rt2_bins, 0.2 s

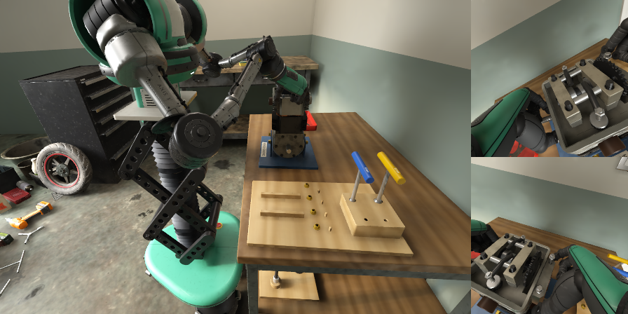R 423 27 1004, 1 45 -90, 100 -2 -1, 62, tips 15 -6 124, 16 99 125, 6 43 72, -10 41 63, -22 39 57. L 428 181 976, -2 -23 -97, -100 4 1, 20, tips 13 -23 124, 15 -73 125, 6 -43 70, -10 -40 63, -22 -40 56. Base. Camera 313 -736 1242, -11 85 -51, 99 9 -6

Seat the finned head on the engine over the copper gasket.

0 128 128 128 128 128 128 92 128 128 128 128 128 128 128 128 130 128 128 129 129 128 129 128 128 128 128 128 128 198 128 128 128 128 129 128 128 128 129 128 128 129 128 128 129 128 128 128
